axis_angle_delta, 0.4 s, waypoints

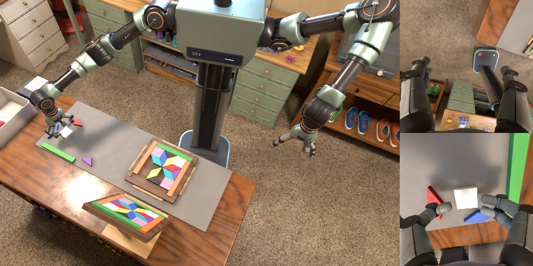R 374 -680 954, 0 1 -100, 91 -42 -1, 47, tips 0 -33 129, 12 31 131, -12 32 131. L 411 361 1227, 0 0 -100, 0 -100 0, 126, tips 0 75 145, 12 -74 147, -12 -74 147. Base. Camera 967 54 2084, -54 -5 -84, -18 98 6

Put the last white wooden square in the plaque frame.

right position: -0.3 -0.7 -1.2; rotation: -0.21 0.01 0.98 3.0; gripper: 4.7; thumb: 0.0 0.0 0.0; index: 0.0 0.0 0.0; middle: 0.0 0.0 0.0
left position: 0.1 0.0 0.0
base: 0.0 0.0 0.0
